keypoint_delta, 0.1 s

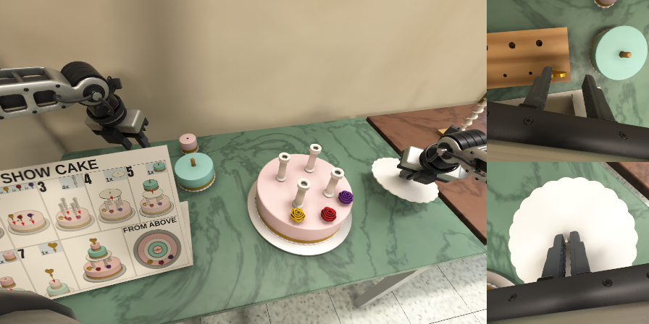R 462 488 419, 15 89 43, 91 4 -42, 8. L -278 398 442, 3 96 28, 99 0 -11, 41. Base. Head 18 46. Camera 578, 0 72 69, 100 0 0

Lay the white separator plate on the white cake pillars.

R483452497477510475463512484 L500500500 B500500500 E500500
